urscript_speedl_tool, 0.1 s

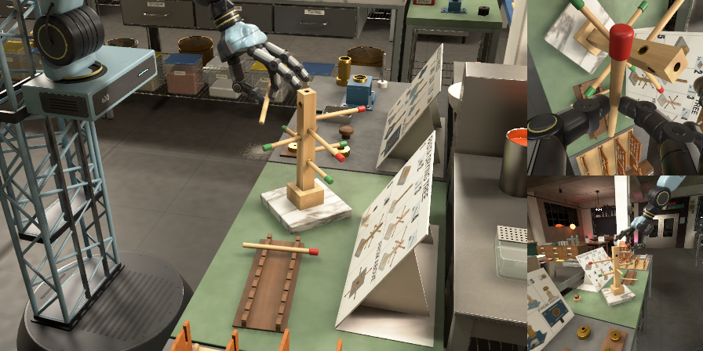R -5 538 1306, 45 86 -25, 80 -51 -31, 5, tips 0 -17 175, 30 96 176, 0 11 177, -30 97 175. Camera 872, -1 50 86, 100 2 0

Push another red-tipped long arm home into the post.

speedl(in_tool([0.179, -0.025, -0.048, -0.06, -0.03, -1.01]), a=5)
rq_move(255)
set_thumb([0.000, 0.000, 0.000])
set_index([0.000, 0.000, 0.000])
set_middle([0.000, 0.000, 0.000])
set_ring([0.000, 0.000, 0.000])
